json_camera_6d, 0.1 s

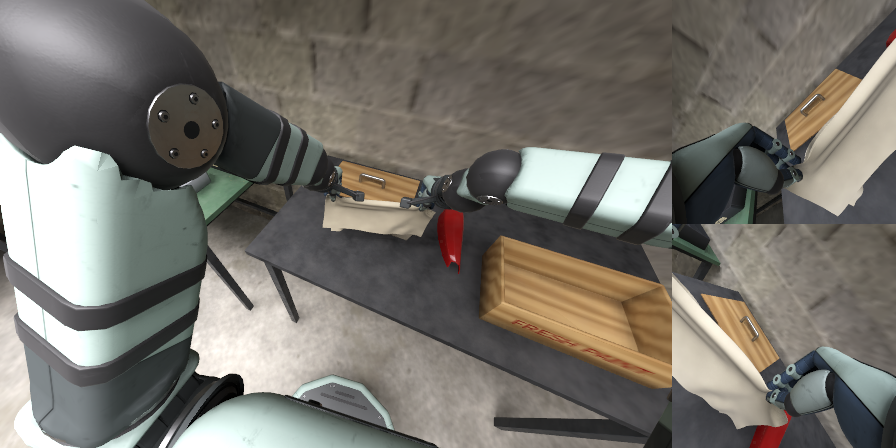R 216 -49 560, 2 51 86, 16 -85 50, 0, tips 13 31 105, 21 38 104, 4 39 105, -10 38 103. L -4 -79 599, 1 53 85, -20 83 -52, 0, tips 12 -28 105, 21 -40 105, 3 -41 106, -10 -38 102. Base. Camera 623, 0 -65 -76
{"right": {"position": [0.216, -0.049, 0.560], "rotation": [-0.986, -0.133, 0.097, 0.164, -0.852, 0.497], "gripper": 0.000, "thumb": [0.013, 0.031, 0.105], "index": [0.021, 0.038, 0.104], "middle": [0.004, 0.039, 0.105], "ring": [-0.010, 0.038, 0.103]}, "left": {"position": [-0.004, -0.079, 0.599], "rotation": [0.980, 0.164, -0.112, -0.198, 0.831, -0.520], "gripper": 0.000, "thumb": [0.012, -0.028, 0.105], "index": [0.021, -0.040, 0.105], "middle": [0.003, -0.041, 0.106], "ring": [-0.010, -0.038, 0.102]}, "base": [0.000, 0.000, 0.000]}

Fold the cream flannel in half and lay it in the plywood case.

{"right": {"position": [0.227, -0.052, 0.539], "rotation": [-0.998, -0.056, 0.033, 0.065, -0.890, 0.451], "gripper": 0.000, "thumb": [0.015, 0.047, 0.099], "index": [0.016, 0.030, 0.100], "middle": [0.004, 0.036, 0.103], "ring": [-0.010, 0.038, 0.103]}, "left": {"position": [0.005, -0.063, 0.560], "rotation": [0.996, 0.085, -0.030, -0.089, 0.877, -0.472], "gripper": 0.000, "thumb": [0.014, -0.046, 0.099], "index": [0.017, -0.031, 0.101], "middle": [0.004, -0.035, 0.103], "ring": [-0.010, -0.038, 0.102]}, "base": [0.000, 0.000, 0.000]}
